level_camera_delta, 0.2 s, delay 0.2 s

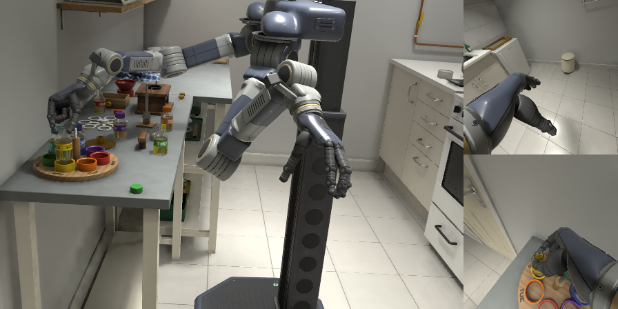R -419 414 1270, 12 81 -58, -98 0 -20, 8, tips 15 31 124, 15 63 125, 7 45 63, -10 43 56, -22 42 51. L 172 361 878, -21 91 -36, -68 12 72, 96, tips 15 12 123, 21 -106 124, 4 -106 125, -13 -107 122, -28 -104 102. Base. Camera 546, 2 34 94, 100 -7 0

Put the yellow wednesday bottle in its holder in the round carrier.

R500500502500500500492t502517495i503483494m500500500r500500500l501499500 L500500500500500500500 B500500500
